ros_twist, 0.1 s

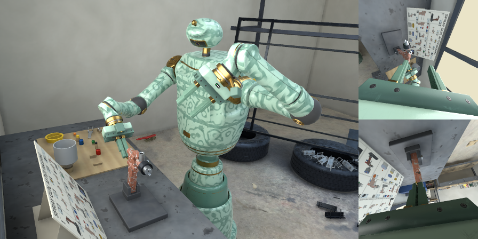R 535 149 178, 2 77 -64, -100 2 0, 3. L 439 402 434, 62 -35 -71, 70 -18 70, 52. Base. Camera 888 1038 708, -51 -77 -37, -84 54 4

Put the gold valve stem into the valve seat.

right_twist: {linear: {x: -0.006, y: 0.000, z: -0.005}, angular: {x: 0.00, y: 0.00, z: 0.00}}
right_gripper: {position: 0.000}
left_twist: {linear: {x: 0.000, y: 0.000, z: 0.000}, angular: {x: 0.00, y: 0.00, z: 0.00}}
left_gripper: {position: 0.052}
cmd_vel: {linear: {x: 0.000, y: 0.000}, angular: {z: 0.00}}
